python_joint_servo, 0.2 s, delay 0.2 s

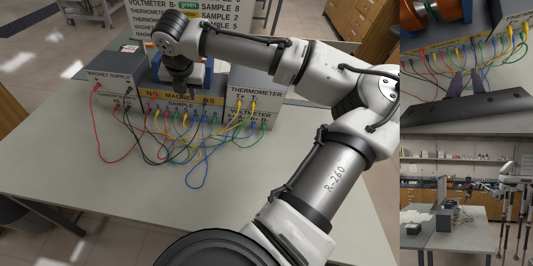R joints 40 108 -77 116 91 -89 77, 705 152 231, 36 0 -93, 2 -100 1, 22. Torso joints 609. Base. Head 12 49. Camera 246 16 598, 65 14 -75, 21 -98 0
arm.servo_j([0.702, 1.882, -1.349, 2.031, 1.584, -1.549, 1.348])
arm.gripper.move(0.022)
torso.move(0.609)
base.move(0.000, 0.000, 0.000)
head.move(0.209, 0.849)

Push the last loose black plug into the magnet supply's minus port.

arm.servo_j([0.969, 1.844, -1.221, 2.103, 1.712, -1.613, 1.173])
head.move(0.211, 0.847)
